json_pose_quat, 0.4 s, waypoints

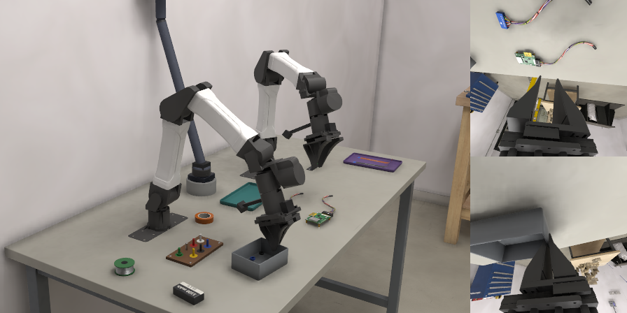R 424 -285 34, 40 -6 -91, 17 99 0, 2. L 360 112 136, 37 -24 -90, 32 94 -12, 28. Camera 1037 -1504 720, -49 81 -31, 85 52 2
{"right": {"position": [0.424, -0.285, 0.034], "rotation": [0.206, 0.082, 0.975, -0.015], "gripper": 0.002}, "left": {"position": [0.360, 0.112, 0.136], "rotation": [0.203, 0.144, 0.964, -0.091], "gripper": 0.028}}

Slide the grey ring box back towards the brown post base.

{"right": {"position": [0.426, -0.285, 0.035], "rotation": [0.209, 0.082, 0.974, -0.015], "gripper": 0.028}, "left": {"position": [0.361, 0.112, 0.136], "rotation": [0.203, 0.144, 0.964, -0.092]}}
